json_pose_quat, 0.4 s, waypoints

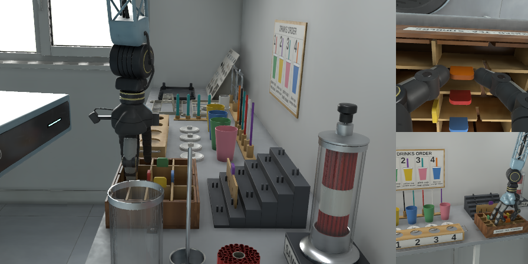R 273 358 933, -2 2 -100, -14 99 2, 30, tips 0 -28 175, 30 94 176, 0 25 177, -30 100 175. Camera 531 -607 1323, -9 96 -28, 99 11 3
{"arm": {"position": [0.273, 0.358, 0.933], "rotation": [0.008, 0.071, -0.997, -0.011], "gripper": 0.030, "thumb": [0.000, -0.028, 0.175], "index": [0.030, 0.094, 0.176], "middle": [0.000, 0.025, 0.177], "ring": [-0.030, 0.100, 0.175]}}

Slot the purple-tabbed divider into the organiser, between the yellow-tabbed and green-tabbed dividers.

{"arm": {"position": [0.287, 0.360, 0.963], "gripper": 0.056, "thumb": [0.000, -0.042, 0.175], "index": [0.030, 0.119, 0.162], "middle": [0.000, 0.039, 0.177], "ring": [-0.030, 0.118, 0.163]}}
